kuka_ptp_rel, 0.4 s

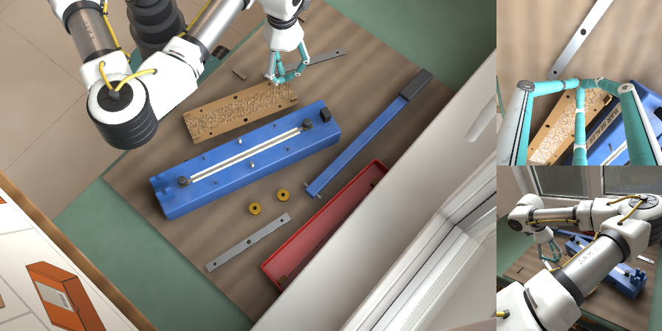R joints 105 36 -94 131 91 -88 125, 479 -54 52, 5 -3 -100, 86 -50 6, 0, tips 0 -6 198, 2 4 199, -4 4 198. Torso joints 239. Base. Camera 818 -594 1136, -24 27 -93, 82 57 -5

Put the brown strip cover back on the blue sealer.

PTP_REL {A1 5.37, A2 4.46, A3 3.91, A4 -4.50, A5 7.01, A6 -4.06, A7 -10.01}
GRIP(69.0)
